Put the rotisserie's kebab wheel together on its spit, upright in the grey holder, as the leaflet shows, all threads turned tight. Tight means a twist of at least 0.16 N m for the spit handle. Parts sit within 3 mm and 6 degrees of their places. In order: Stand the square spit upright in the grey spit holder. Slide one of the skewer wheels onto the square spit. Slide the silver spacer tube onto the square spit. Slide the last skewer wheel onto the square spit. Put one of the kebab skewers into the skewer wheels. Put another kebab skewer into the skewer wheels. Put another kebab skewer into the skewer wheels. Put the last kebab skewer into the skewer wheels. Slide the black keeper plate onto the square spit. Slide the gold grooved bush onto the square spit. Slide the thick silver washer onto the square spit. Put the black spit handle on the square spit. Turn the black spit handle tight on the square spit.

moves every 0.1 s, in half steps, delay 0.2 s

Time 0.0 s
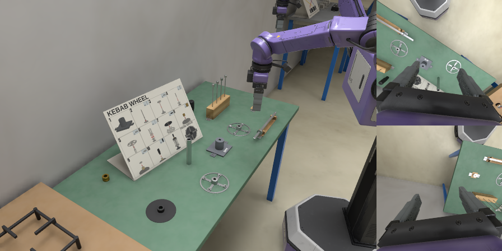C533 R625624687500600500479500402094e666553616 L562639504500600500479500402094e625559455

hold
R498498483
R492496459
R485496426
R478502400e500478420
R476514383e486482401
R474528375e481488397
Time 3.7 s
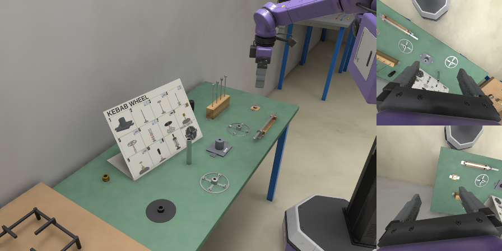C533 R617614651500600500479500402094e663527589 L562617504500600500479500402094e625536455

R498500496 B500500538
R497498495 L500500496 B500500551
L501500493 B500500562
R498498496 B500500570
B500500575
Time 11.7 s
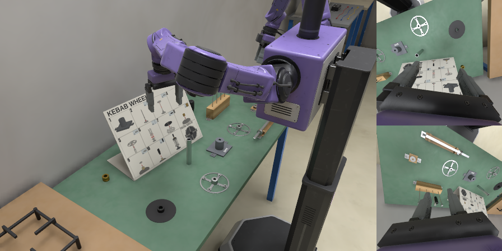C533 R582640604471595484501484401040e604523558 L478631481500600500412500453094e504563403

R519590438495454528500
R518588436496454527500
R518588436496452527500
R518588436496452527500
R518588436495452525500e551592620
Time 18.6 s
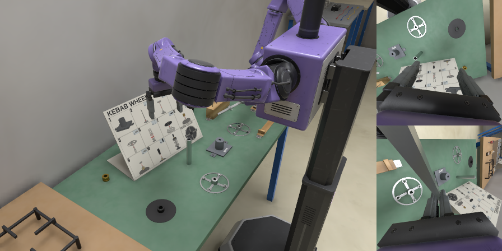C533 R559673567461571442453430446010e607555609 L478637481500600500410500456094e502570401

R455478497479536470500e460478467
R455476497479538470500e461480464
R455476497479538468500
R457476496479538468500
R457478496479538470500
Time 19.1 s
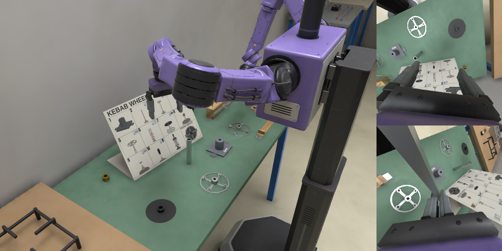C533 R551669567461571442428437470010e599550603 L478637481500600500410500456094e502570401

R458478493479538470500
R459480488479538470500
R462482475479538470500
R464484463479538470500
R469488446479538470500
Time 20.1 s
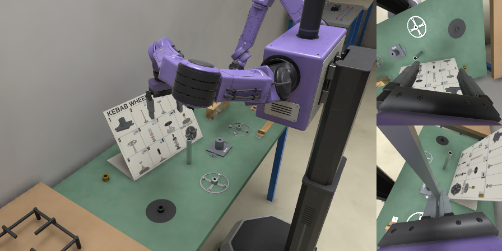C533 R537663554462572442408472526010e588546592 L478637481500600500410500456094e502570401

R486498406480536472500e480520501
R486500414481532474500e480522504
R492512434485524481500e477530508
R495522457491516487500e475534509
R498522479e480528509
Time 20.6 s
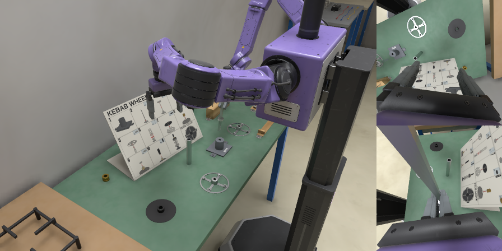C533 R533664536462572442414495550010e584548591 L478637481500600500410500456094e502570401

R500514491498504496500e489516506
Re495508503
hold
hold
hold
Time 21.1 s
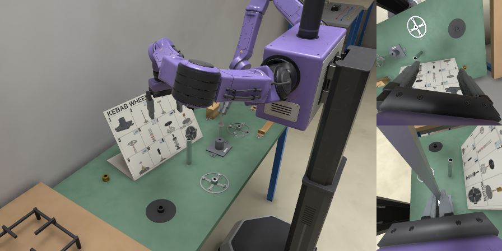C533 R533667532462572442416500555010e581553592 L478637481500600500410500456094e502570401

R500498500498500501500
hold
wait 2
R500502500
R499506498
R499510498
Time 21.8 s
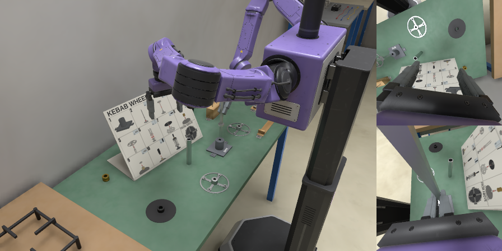C533 R533667532461571441416500555010e581553593 L478637481500600500410500456094e502570401

R499512498
R500514500
R500514500
R500514500
R500514500
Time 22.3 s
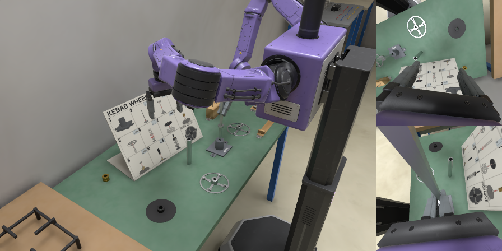C533 R532669532462571441416500555010e579555593 L478637481500600500410500456094e502570401

R502514499
R502514499
R500514500
R500514500
R502514499
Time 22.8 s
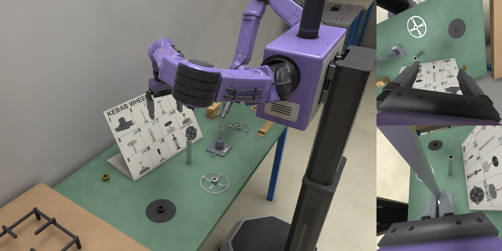C533 R532672532461571441416500555010e577557593 L478637481500600500410500456094e502570401

R503514501
R503514501
R500516500
R500516500
R500516500
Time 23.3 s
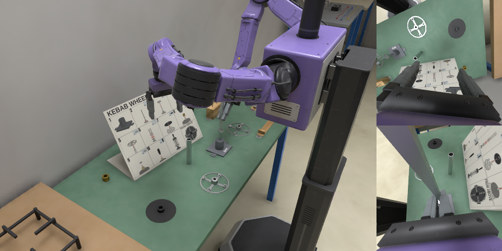C533 R533675532461571441416500555010e576560593 L478637481500600500410500456094e502570401

R500514500
R502514499
R502514499
R502514499
R500514500
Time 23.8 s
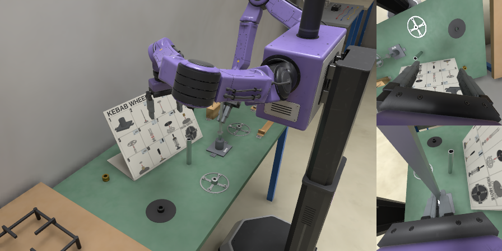C533 R532678532462571441416500555010e574562593 L478637481500600500410500456094e502570401

R500514500
R500514500
R502514499e489510492
R502512499
hold
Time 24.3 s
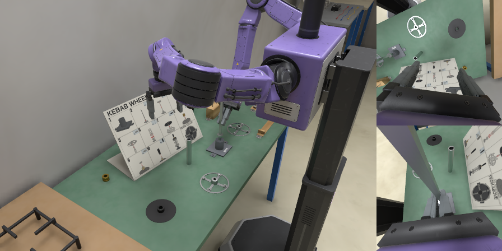C533 R532681532462571441416500555010e572565593 L478637481500600500410500456094e502570401

R500498500
R500498500
hold
hold
hold
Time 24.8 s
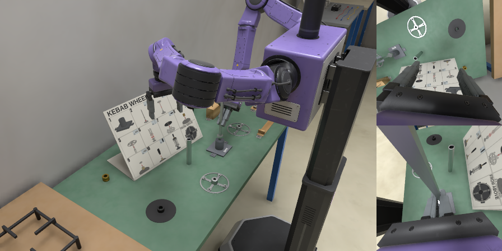C533 R532682532461571441416500555010e571565592 L478637481500600500410500456094e502570401

hold
R500500500500500500520
hold
hold
hold
R504498503 L499500503500502500460
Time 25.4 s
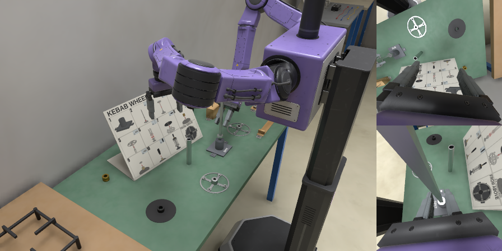C533 R532682532461571441416500555030e571565592 L478637481500600500410500456094e502570401

R515490519 L492502523504508498460
R528478539 L483502548509518495464
R536460555503498501500 L481510562514528492500
R540442562503494501500 L488518566519538492500
R532412547508486502500e561396474 L503528548520542491500
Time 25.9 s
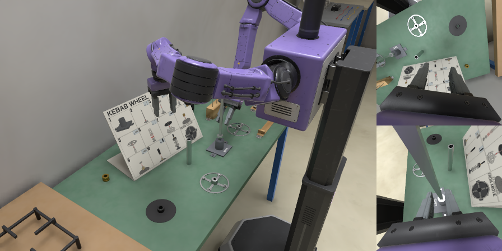C533 R535680535461571441416500555030e573564593 L477637485501600502408502461050e501568404

R521384527513476502500e558366426 L520538525522544490500
R512362510517470502500e558350380 L535546502524546489500
R510354502520466503500e569354354 L544552488524546489500
R512354505522462502500 L550554483524546489500
R516358514524460503500 L552554483522546490500
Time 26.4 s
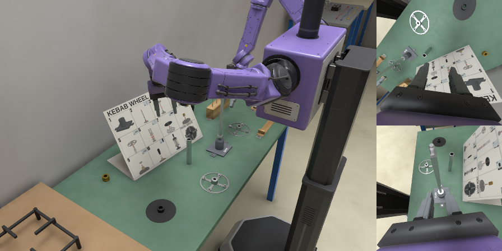C533 R539661542466574442411495545030e585545588 L479643492510599513401512488050e497571407

R523376531526458502500 L553554485522546490500
R529400546526456502500 L553552485522546490500
R533430562526454502500e558470447 L552552483522544490500
R538456575526454502500e553486501 L551554482522544490500
R540478587527454504500e549496540 L551554482521544489500
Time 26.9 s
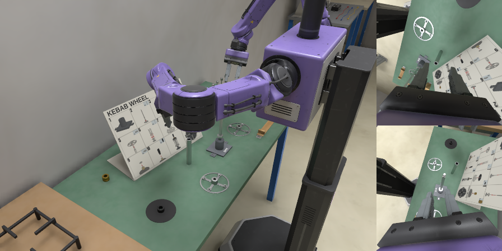C533 R543636547479582447403487518030e601525562 L489654488522595523404518521050e501583398

R542492595527454504500e549502562 L552554483521546489500
R545500601527452504500e550508573 L554552482521546489500
R545502601528452505500e561518588 L553552481521546489500
R545502601528452505500e575530603 L552552479521546489500
R544502599528454505500e590546617 L552552479522546490500
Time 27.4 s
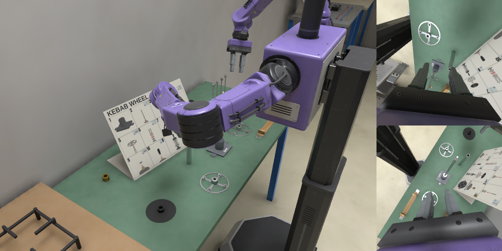C533 R550632563491590457402484486030e611523567 L499664485537589527416519551050e504591394

R545502601530454505500e600566628 L552552479522546490500
R544502603530454505500e607588631 L552552479522546490500
R542502604530454505500e609612628 L552554479521546489500
R541502605530454505500e606632618 L549556478521546489500
R539502606531454506500e601648605 L546562480521544489500
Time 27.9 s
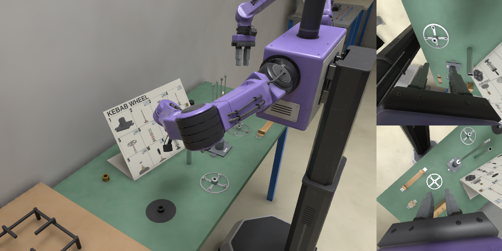C533 R559632581499596471412485454030e628532589 L509674481551582526437515576050e504592394

R539502606531456506500e592660587 L538570482522544490500
R538502605531456506500e580664568 L530580484522544490500
R538504600530458505500e568664550 L523586488520544491500
R529514580524464503500e546640535 L516582492519538492500
R519526558520470503500e529610521 L511570494515530494500
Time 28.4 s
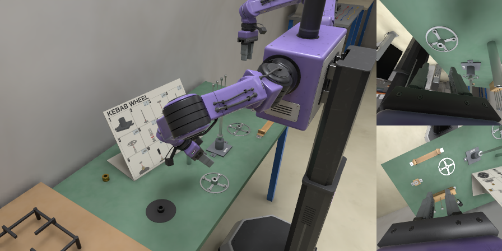C533 R567633600501599489431493428030e648560609 L517687477563575520463507593050e497591402

R511526533514480501500e517570511 L505548497512520496500
R506518515e507536505
Re501514502 L502512499
hold
hold
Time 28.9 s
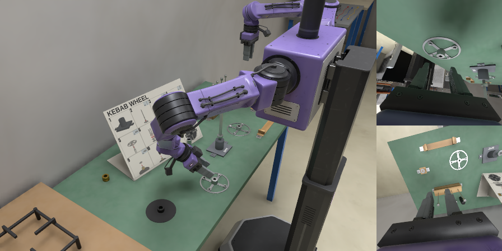C533 R570636609500600500444500417030e654580613 L518698476569571515479500598050e490595413

hold
hold
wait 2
L513522502
L524544507
L532556508
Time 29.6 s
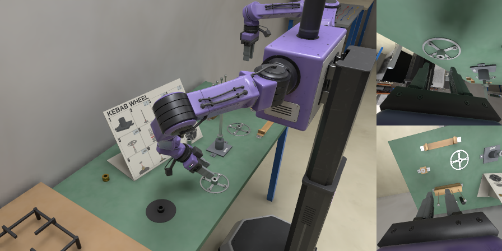C533 R570636609500600500444500417030e654581613 L518698476569571515479500598050e489596414

L532558508
L528552505498500501500
L525546505
L518532504
hold
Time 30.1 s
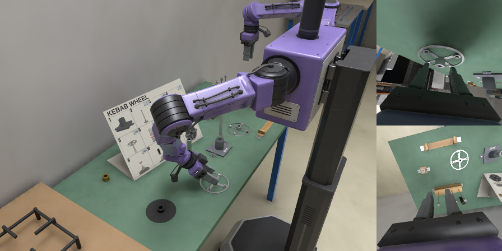C533 R570636609500600500444500417030e654581613 L524708478569571514480500598050e487601420

hold
hold
hold
L500500500500500500460
L500500500500500500460
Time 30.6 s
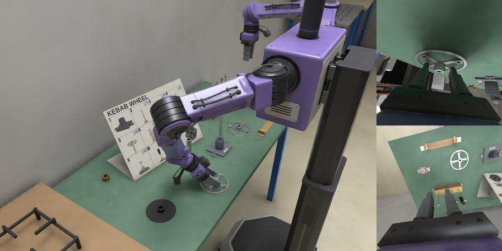C533 R570636609500600500444500417030e654581613 L525711478569571514480500598050e486603422

L500500500500500500465
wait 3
L500472500
L500442500
L500402500
L502376499e527438431
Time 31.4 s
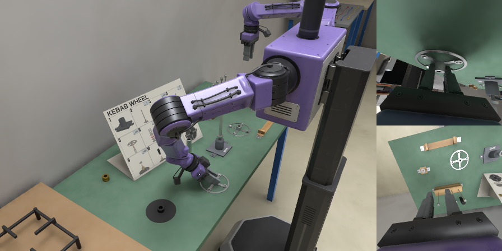C533 R570636609500600500444500417030e654581613 L525711478569571514480501598026e486603422

Re500498500 L502356499e542440417
L503348501e554450410
L504346507e557464415
L506346515501504497500e552480431
L508352532e533480460
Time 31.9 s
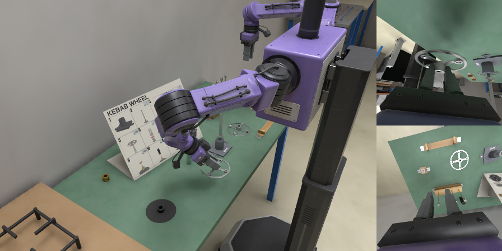C533 R570636609500600500444500417030e654580613 L525688478568572515479500598026e492592409

L511358551
L515370574
L518380593499502498500
L519390608499502498500
L521398616
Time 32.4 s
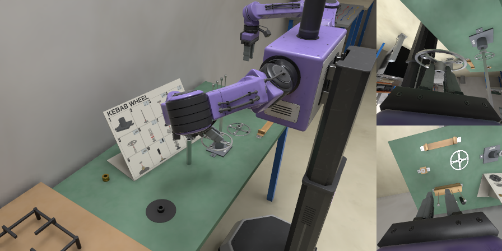C533 R570636609500600500444500417030e654581613 L526661485569571514480500598026e498586402

L522402622
L523404624502502499500
L522408626e477444614
L523416628
L524442630
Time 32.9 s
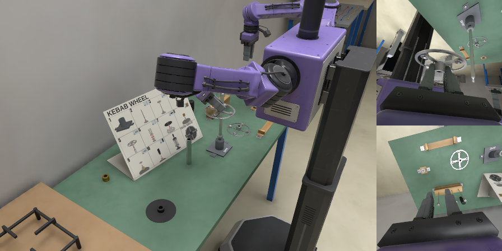C533 R570636609500600500444500417030e654581613 L530641506569571512482501598026e490571421

L523470624
L518502597
L512522564502500499500
L506524533
hold
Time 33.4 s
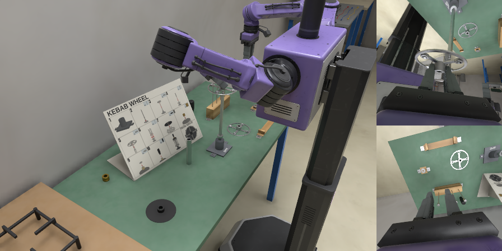C533 R570636610500600500444500417030e654580613 L534631529569571511483501599026e487564444

L500506504
hold
hold
hold
hold
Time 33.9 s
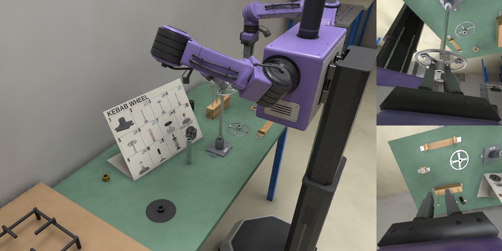C533 R570636609500600500444500417030e654580613 L535634533569571512483500599026e487565449

hold
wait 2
L500500500500502500500
L500500500500504500500
hold
L500502500499506498500
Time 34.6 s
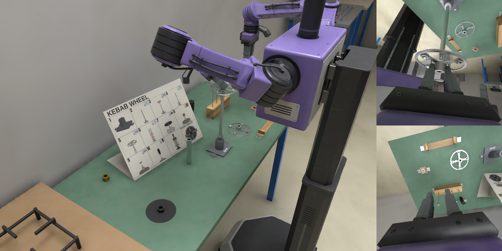C533 R570636609500600500444500417030e654580613 L535634533569571512483500599026e487565449

hold
L500504500500506500500
L499504498500504500500
L499508498
L499510498
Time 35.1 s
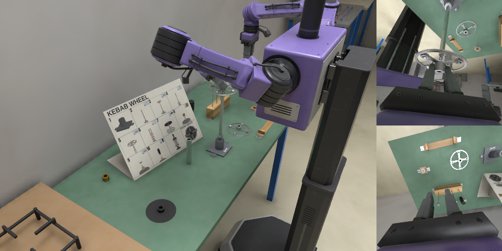C533 R570636609500600500444500417030e654580613 L535635533570571509486501599026e486566450

L500512500
L500514500
L500514500
L500514500
L500514500
